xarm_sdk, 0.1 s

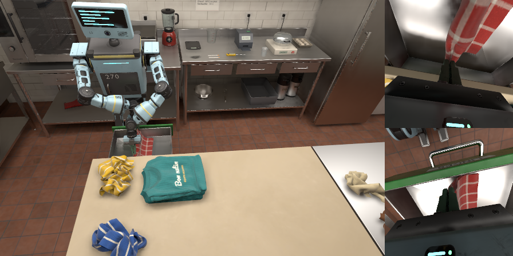R 309 100 799, 1 1 -100, 0 100 1, 3. L 555 90 799, 34 0 -94, 1 100 0, 3. Base. Camera 1674 329 2004, -74 10 -67, 11 99 3
right.set_servo_cartesian([309.3, 99.7, 799.0, 179.3, 0.6, -179.7])
right.set_gripper_position(22)
left.set_servo_cartesian([555.0, 89.8, 799.1, 179.8, 20.1, 179.6])
left.set_gripper_position(21)
base.move(0.0, 0.0, 0.0)

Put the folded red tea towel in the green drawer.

right.set_servo_cartesian([309.6, 81.2, 787.0, 179.3, 0.6, -179.8])
right.set_gripper_position(24)
left.set_servo_cartesian([554.4, 70.6, 787.1, 179.9, 20.2, 179.5])
left.set_gripper_position(0)
base.move(0.0, 0.1, 0.0)
